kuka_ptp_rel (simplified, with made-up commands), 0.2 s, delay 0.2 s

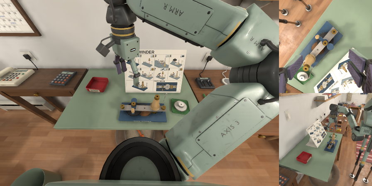R joints 63 119 -52 116 -46 106 -60, 532 51 302, 0 0 -100, 77 64 0, 92. Torso joints 575. Base. Head 1 49. Camera 234 1 542, 66 1 -75, 1 -100 0

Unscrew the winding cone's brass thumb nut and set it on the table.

PTP_REL {A1 3.51, A2 -0.24, A3 -0.08, A4 0.32, A5 -0.17, A6 -0.21, A7 18.52}
GRIP(73.0)
